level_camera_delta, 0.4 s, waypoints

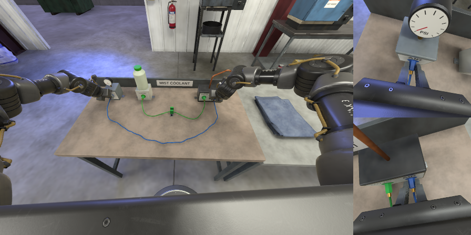R 251 553 578, 1 85 53, 100 1 -3, 17. L -451 552 597, 1 83 56, 100 0 -3, 17. Camera 607, 0 80 60, 100 0 0

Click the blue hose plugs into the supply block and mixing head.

R501499497500500500515 L500499498500500500515
